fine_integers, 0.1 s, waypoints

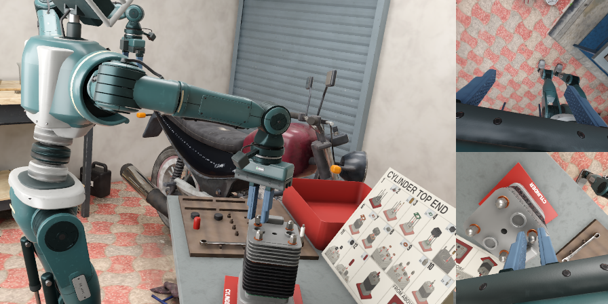R 234 -616 207, 0 -1 -100, -45 89 0, 19. L 356 348 371, 0 0 -100, 0 -100 0, 110. Base. Camera -396 -1345 592, 57 78 -26, 82 -56 12
23429,-61634,20728,7327,-30519,75,1917,35618,34822,37056,31413,25,6,11000,0,0,0

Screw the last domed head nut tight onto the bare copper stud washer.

23683,-61773,20725,16821,-26526,67,1917,35621,34810,37095,31415,26,4,11000,-5,-8,0
